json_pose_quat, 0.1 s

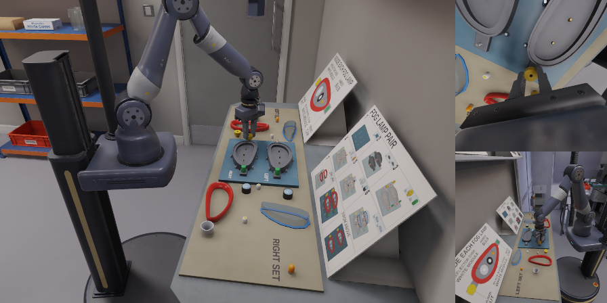R 460 90 60, 0 0 -100, -83 -56 0, 26. Base. Camera 307 -953 625, 6 85 -52, 100 -7 -1
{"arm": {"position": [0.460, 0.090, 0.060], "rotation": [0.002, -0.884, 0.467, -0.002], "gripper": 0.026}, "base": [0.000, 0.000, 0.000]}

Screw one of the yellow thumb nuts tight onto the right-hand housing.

{"arm": {"position": [0.459, 0.090, 0.060], "rotation": [0.001, -0.748, 0.664, -0.002], "gripper": 0.017}}
